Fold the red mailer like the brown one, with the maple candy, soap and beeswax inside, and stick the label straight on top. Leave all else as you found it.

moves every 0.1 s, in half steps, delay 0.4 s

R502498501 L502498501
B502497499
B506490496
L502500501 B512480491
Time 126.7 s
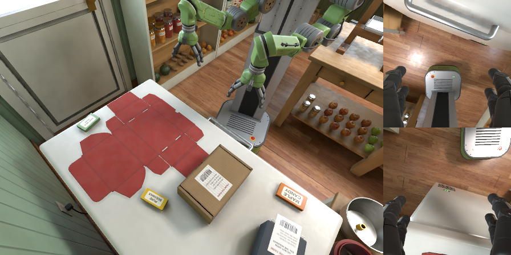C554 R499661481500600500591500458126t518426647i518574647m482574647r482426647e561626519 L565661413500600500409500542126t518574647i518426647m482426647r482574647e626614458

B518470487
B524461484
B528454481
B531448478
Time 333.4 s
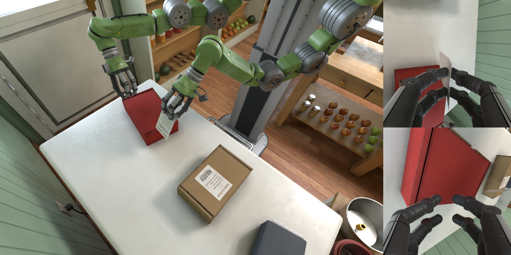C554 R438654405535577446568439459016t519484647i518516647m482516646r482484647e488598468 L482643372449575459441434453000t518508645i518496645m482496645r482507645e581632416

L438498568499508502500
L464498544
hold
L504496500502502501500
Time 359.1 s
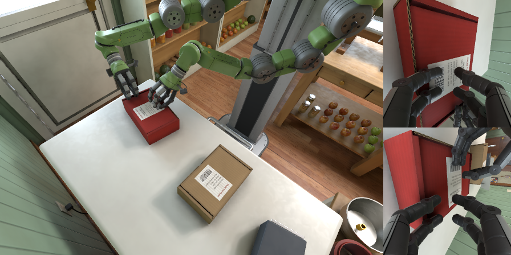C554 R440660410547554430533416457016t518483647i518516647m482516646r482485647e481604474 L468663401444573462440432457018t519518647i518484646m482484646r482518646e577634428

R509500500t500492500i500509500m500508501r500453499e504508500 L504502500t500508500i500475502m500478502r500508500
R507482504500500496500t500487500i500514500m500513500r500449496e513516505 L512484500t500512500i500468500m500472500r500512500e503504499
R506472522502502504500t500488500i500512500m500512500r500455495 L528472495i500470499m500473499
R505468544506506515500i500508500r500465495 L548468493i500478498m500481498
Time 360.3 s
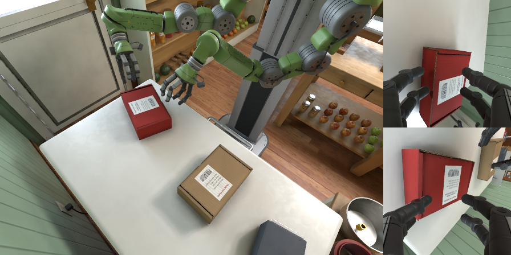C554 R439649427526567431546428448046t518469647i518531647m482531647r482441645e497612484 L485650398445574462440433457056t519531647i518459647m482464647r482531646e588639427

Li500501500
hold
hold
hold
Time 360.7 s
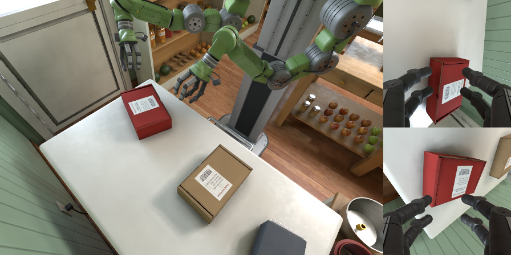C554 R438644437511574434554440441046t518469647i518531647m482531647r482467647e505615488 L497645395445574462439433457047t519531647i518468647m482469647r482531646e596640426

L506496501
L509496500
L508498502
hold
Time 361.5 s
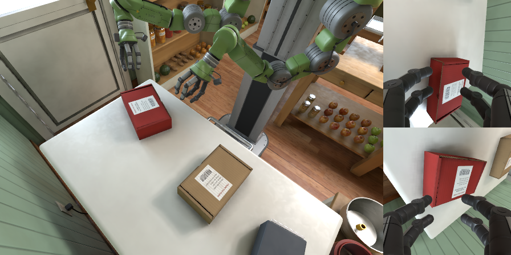C554 R438645436512574434554439441046t518469647i518531647m482531647r482469647e505615488 L498644395445574462439433457046t519531647i518469647m482469647r482531646e596640426

hold
hold
hold
hold
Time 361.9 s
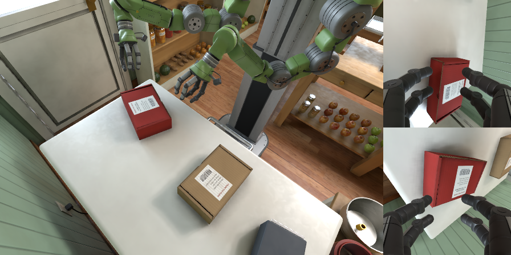C554 R438645436512574434553439441046t518469647i518531647m482531647r482469647e505615488 L498644395445574462439433457046t519531647i518469647m482469647r482531646e596640426

hold
hold
hold
hold
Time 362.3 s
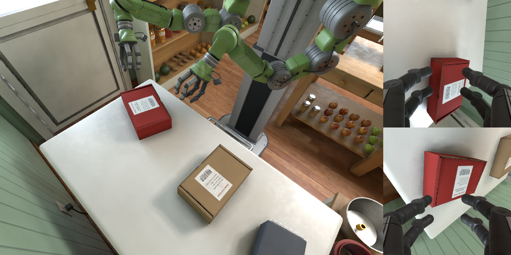C554 R438645436512574434554439441046t518469647i518531647m482531647r482469647e505615488 L498644395445574462439433457046t519531647i518469647m482469647r482531646e596640426

done
